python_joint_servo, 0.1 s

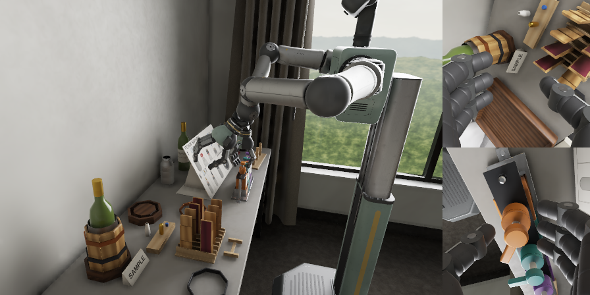R joints 101 -2 -138 93 -41 8 -162, 487 -16 960, 1 -1 -100, 97 -25 1, 43, tips 0 -31 145, 23 29 146, 0 30 147, -23 29 147. L joints 85 72 -92 121 -67 -39 153, 565 382 1131, 59 18 -79, -73 -30 -61, 48, tips 0 34 145, 23 -32 147, 0 -32 147, -23 -32 147. Torso joints 915. Base. Camera 299 1258 1533, 21 -91 -36, -97 -24 3
right.servo_j([1.768, -0.028, -2.415, 1.621, -0.720, 0.144, -2.829])
right.gripper.move(0.043)
right.move_thumb(0.000, -0.031, 0.145)
right.move_index(0.023, 0.029, 0.146)
right.move_middle(0.000, 0.030, 0.147)
right.move_ring(-0.023, 0.029, 0.147)
left.servo_j([1.481, 1.250, -1.601, 2.120, -1.161, -0.681, 2.673])
left.gripper.move(0.048)
left.move_thumb(0.000, 0.034, 0.145)
left.move_index(0.023, -0.032, 0.147)
left.move_middle(0.000, -0.032, 0.147)
left.move_ring(-0.023, -0.032, 0.147)
torso.move(0.915)
base.move(0.000, 0.000, 0.000)

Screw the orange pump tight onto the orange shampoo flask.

right.servo_j([1.729, -0.040, -2.430, 1.592, -0.705, 0.123, -2.838])
right.gripper.move(0.033)
right.move_thumb(0.000, -0.024, 0.145)
right.move_index(0.023, 0.023, 0.146)
right.move_middle(0.000, 0.023, 0.147)
right.move_ring(-0.023, 0.023, 0.147)
left.servo_j([1.481, 1.252, -1.602, 2.122, -1.161, -0.681, 2.673])
